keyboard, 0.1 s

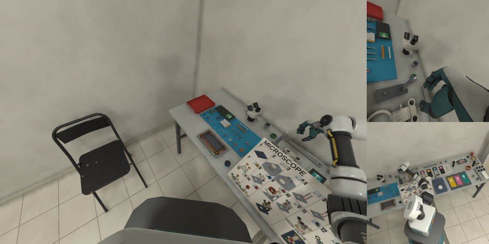R 611 569 393, 0 100 0, 20 0 98, 30, tips 15 24 124, 24 70 125, 6 70 125, -10 40 66, -22 39 59. Base. Camera 783, 0 76 65, 100 0 0

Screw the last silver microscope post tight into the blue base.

B 13 8 -0.3
